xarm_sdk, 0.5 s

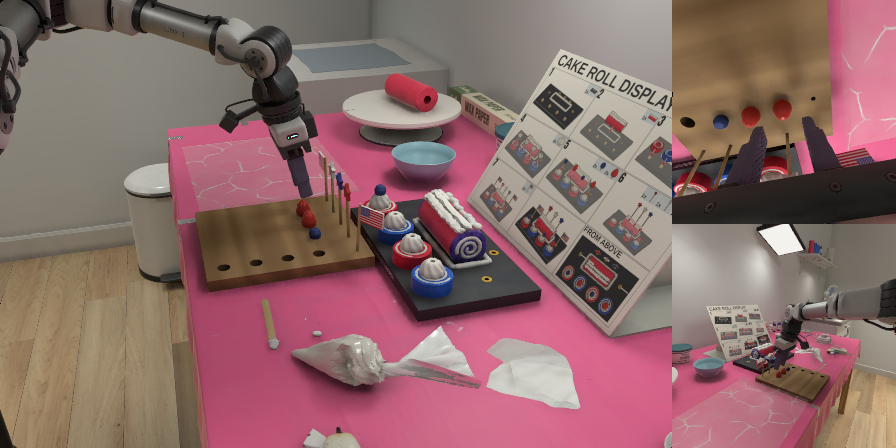R 673 180 838, 21 0 -98, 2 100 0, 40. Base. Camera 455 -801 1280, 24 86 -46, 96 -28 -1
arm.set_servo_cartesian([672.6, 179.9, 837.7, 179.9, 12.2, 179.0])
arm.set_gripper_position(309)
base.move(0.0, 0.0, 0.0)

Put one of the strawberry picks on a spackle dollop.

arm.set_servo_cartesian([672.5, 179.5, 823.8, 179.8, 12.2, 179.0])
base.move(-0.1, -0.1, 0.0)
